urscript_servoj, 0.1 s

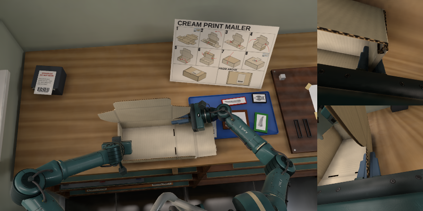R joints 32 41 -44 77 -51 56 -91, 510 -128 58, 19 95 -26, 98 -19 1, 2. L joints 97 32 -127 110 -125 48 -96, 481 114 38, 41 -12 -90, 21 98 -4, 9. Torso joints 393. Base. Camera 94 60 1298, 37 -11 -92, -27 -96 0
servoj([0.5627, 0.7121, -0.7758, 1.3453, -0.8983, 0.9751, -1.5825]) # right
rq_move(249) # right
servoj([1.6961, 0.5568, -2.2100, 1.9119, -2.1883, 0.8434, -1.6715]) # left
rq_move(235) # left
set_torso([0.393])
set_base([0.000, 0.000, 0.0000])

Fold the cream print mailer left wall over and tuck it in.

servoj([0.5735, 0.7206, -0.7874, 1.3521, -0.9154, 0.9753, -1.5674]) # right
rq_move(254) # right
servoj([1.6918, 0.5473, -2.2102, 1.9077, -2.1947, 0.8651, -1.6528]) # left
rq_move(255) # left
set_base([0.000, 0.000, -0.0001])
